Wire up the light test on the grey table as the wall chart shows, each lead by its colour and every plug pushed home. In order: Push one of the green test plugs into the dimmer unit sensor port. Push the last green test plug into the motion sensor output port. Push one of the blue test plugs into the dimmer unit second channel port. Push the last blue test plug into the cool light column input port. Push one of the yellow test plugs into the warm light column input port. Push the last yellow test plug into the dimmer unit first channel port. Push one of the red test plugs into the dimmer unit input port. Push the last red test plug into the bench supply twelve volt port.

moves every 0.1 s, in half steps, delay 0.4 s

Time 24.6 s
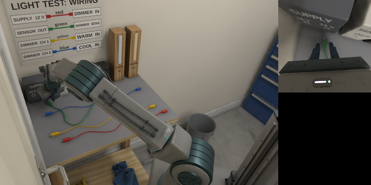C539 R409690458470592526566500575028e471598377

Re499504503
hold
R503510501
hold
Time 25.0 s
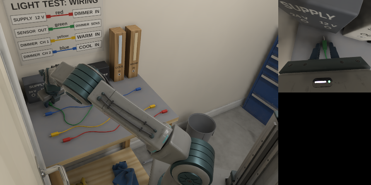C539 R408692458469591527566500575028e471599377

hold
R502506499
R502504499500500500472
R502502499
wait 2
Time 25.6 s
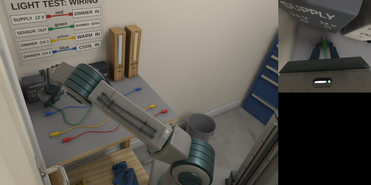C539 R408692458469591527566500575028e471599377

R500498500
R503478501497506499500
R510454503500514500500
R535440509500528500500
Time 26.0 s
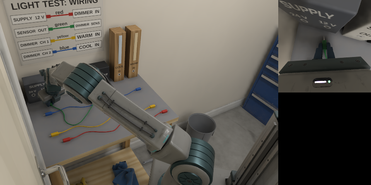C539 R408692458469591527566500575012e471599377

R563444516500540500500
R569466527500540500500
R555490532500530500500
R533508533499518498500e494516506
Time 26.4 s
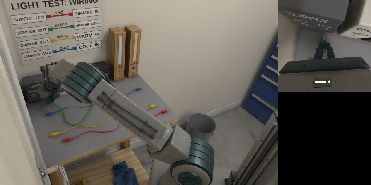C539 R412685459472591530573500568012e472595374

R517512532499508498500
R507508521
R501502508
hold
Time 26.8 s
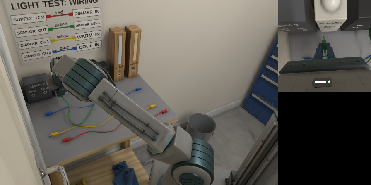C539 R423681465480592535587501550012e472592372

hold
hold
R503500501
R499500504
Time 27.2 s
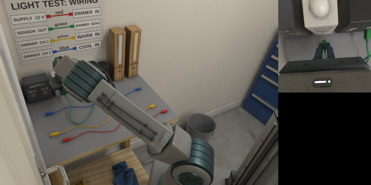C539 R424682468480592535587500549012e472594374

R494500513503502501500
R490502520
R487500524
R487500524
R483502529
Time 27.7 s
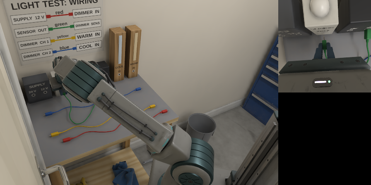C539 R424682469480592535587500549012e472595374

R485502524
hold
R493502511
R499500503
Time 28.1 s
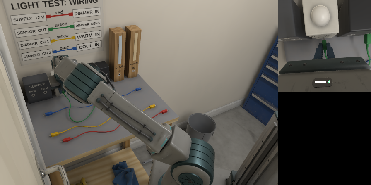C539 R422682472481592535588500548012e471599378

R501500497
hold
hold
R502500499499500498516
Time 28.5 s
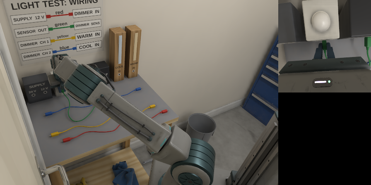C539 R421682473481592535588500548012e471599378

R499500498
R499498498500500500500
hold
R501496497
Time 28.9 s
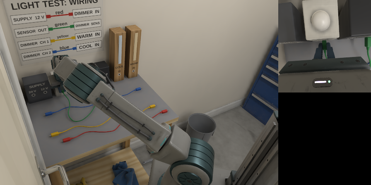C539 R421682473480591536588500548012e471599378

R506484485500494500500
R510470473500486500500
R512464466500470500500
R510468467500454500500
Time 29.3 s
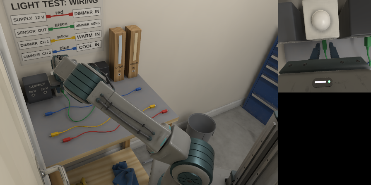C539 R421682473480591536588500548028e471599378

R507472466500448500500
R507474464500446500500e543452513
R498482458497446499500
R494488458497446499500
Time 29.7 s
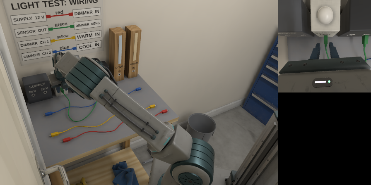C539 R423676467475591533579500562028e477587376

R489496457500444500500
R485502457500444500500
R481510458500446500500
R481516462498446501500
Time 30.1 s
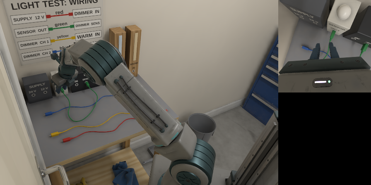C539 R423672459464591520549500587028e485579379

R479522465498444501500
R481526469500446500500
R482530472500448500500
R485532476500450500500e487536524
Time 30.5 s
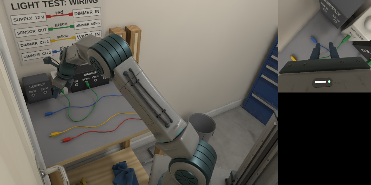C539 R420672450459591505510499599028e489578384

R492530482500462500500
R493524486500474500500
R497514492
R499504498500496500500
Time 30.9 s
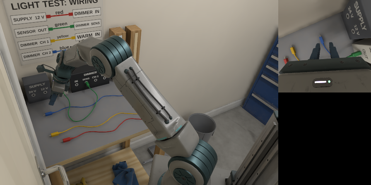C539 R416678444461591488471500596028e487585390

hold
hold
R496520499498496501500
R489540499498492501500
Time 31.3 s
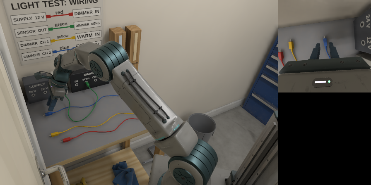C539 R415682442463591482455500590028e486588392

R489548499
R493538498500498500500
R499526496
R499518498
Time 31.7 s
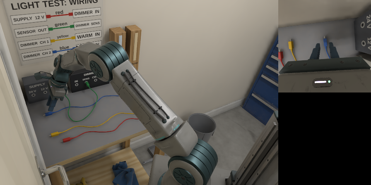C539 R414685441464591481453500588028e485591394

R500510500
hold
hold
R500506500
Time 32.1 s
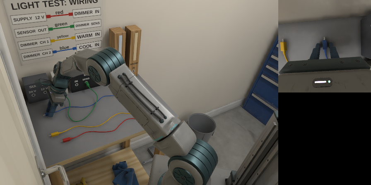C539 R413692441464591480452500588027e484595395

R500502500499500498472
hold
hold
hold
R499498498
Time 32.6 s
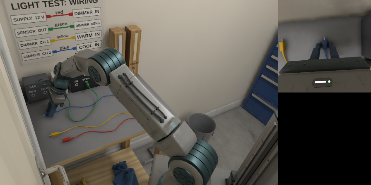C539 R413692441464591480452500588026e484595395

R504476494500506500500
R512448485500512500500
R536432464500524500500
R562434440500532500500
R586448430500538500500e558390423
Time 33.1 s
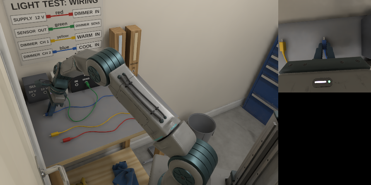C539 R413691441464591480453500588012e484593394

R599462432499538498500
R609474441499538498500
R616480451499538498500
R624484466499540498500
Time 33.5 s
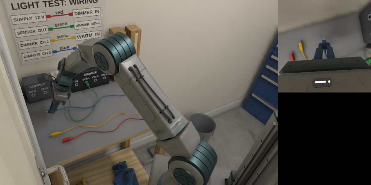C539 R425677430460591489473500596012e494572382

R626490484499540498500
R626496509499538498500
R624500535497540499500
R611504565497540499500
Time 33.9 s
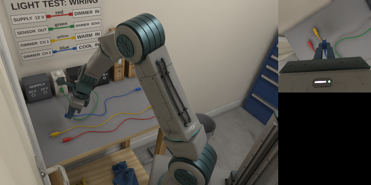C539 R449673419459591501502500600012e511556370

R592508589499540498500
R568514610501540497500
R546516622502540499500e467528552
R526518629500540500500
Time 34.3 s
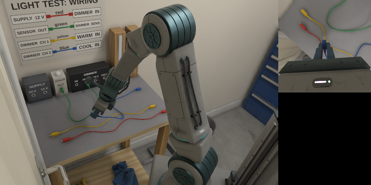C539 R474672425461591512530501595012e523551369

R509518630502540499500
R496518628502540499500
R484516620502536499500
R478512601502530499500
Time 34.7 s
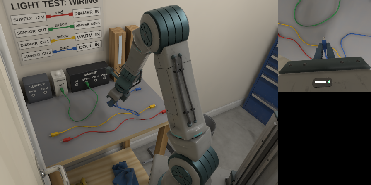C539 R485676450466591522557501582012e518556379

R475510581502524499500
R475508564503518501500
R477508557503516501500
R480508553500514500500
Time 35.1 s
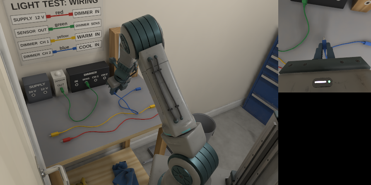C539 R484679475474592530576500565012e505568390

R479508550500512500500
R480506547500512500500
R484506539503512501500e475538513
R491504522
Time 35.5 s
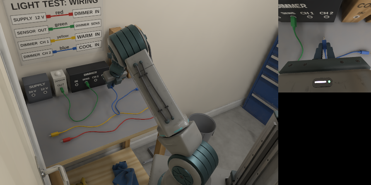C539 R479681488478592533584500554012e498578395

R496500508500502500500
hold
R500500500500500500500
hold
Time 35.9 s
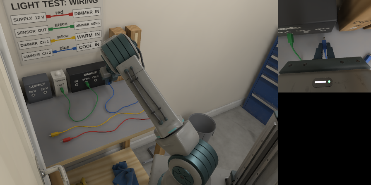C539 R476683495480591535588500548012e493585398

hold
R493498509
R486498520502498499500
R484500522
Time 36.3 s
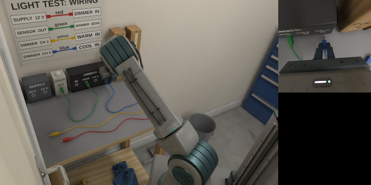C539 R476683496481592535588500548012e493586398

R488502521
R486500522501500502500
R482502527
R483502525
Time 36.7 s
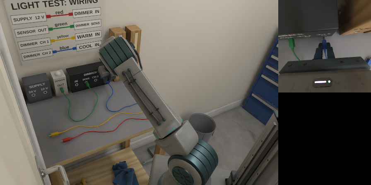C539 R474682499481591536588500548012e492588399

R488502515
R492502507
R496502501
R498502501
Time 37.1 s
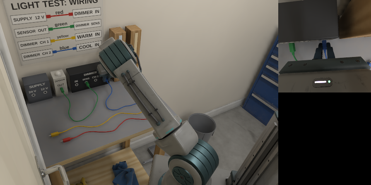C539 R473682501481592534588500548012e492591402

R496502499
hold
hold
R496500499500498500516
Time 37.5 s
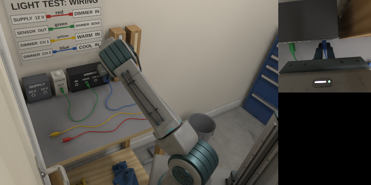C539 R473682501480591536588500548012e492590401

hold
hold
hold
R508490493500502500500
R519472481500504500500
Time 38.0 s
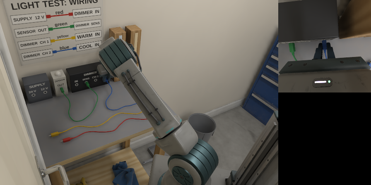C539 R472682501480591536587500549028e492590401

R541454471500510500500
R569442466500522500500
R595450474498530501500
R612468487498532501500e521466480
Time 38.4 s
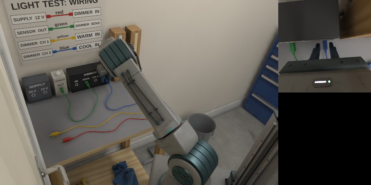C539 R473681500481591536588500548028e493587399

R621492502497532499500
R619516514499532498500
R608532518499530498500
R588544516498526501500
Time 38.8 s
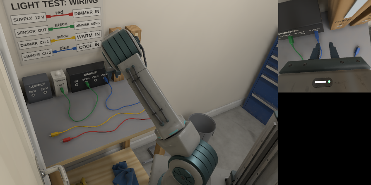C539 R489671494486591538594501533028e497576392

R562546513500520500500
R540542505499514498500
R520530502499508498500
R506514500500504500500
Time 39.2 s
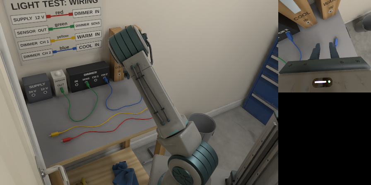C539 R513675496495592539599500511028e502578398

hold
hold
hold
R500520500500502500500
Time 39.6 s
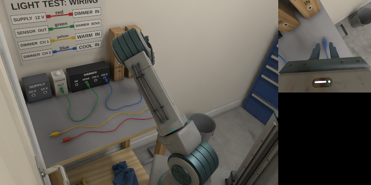C539 R520682497499592539600500502028e502581402

R503540501500506500500
R503546503e489528517
R501538502e490524514
R500528500e498516511
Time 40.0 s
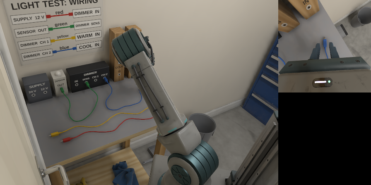C539 R520683497499592540600500502028e502582402

R500518500e503508508
R500508500e501504504
R500504500e501502502
Re501500502
